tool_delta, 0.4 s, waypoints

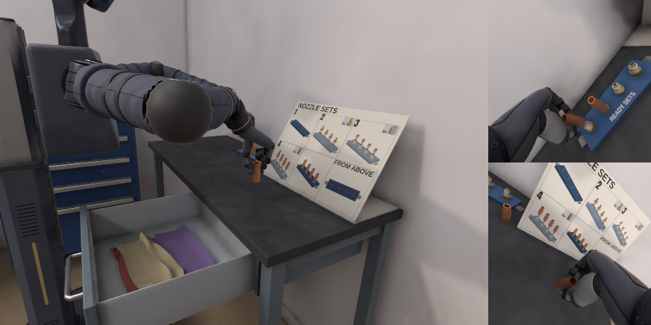R 47 256 763, 0 100 0, 94 0 34, 9, tips 15 29 124, 15 60 126, 7 45 63, -10 42 56, -22 42 51. L 21 257 1264, 8 98 17, -96 12 -26, 9, tips 17 -29 124, 15 -62 125, 7 -45 63, -10 -43 56, -22 -42 51. Base. Camera 1147, 1 30 96, 100 -3 0

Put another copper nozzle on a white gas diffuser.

R655522498500500467491t501514496i502486495m500499501r500500500l501499501 L502500501500500500491t501487496i502512496m500501500r500500500l500500500 B500500500
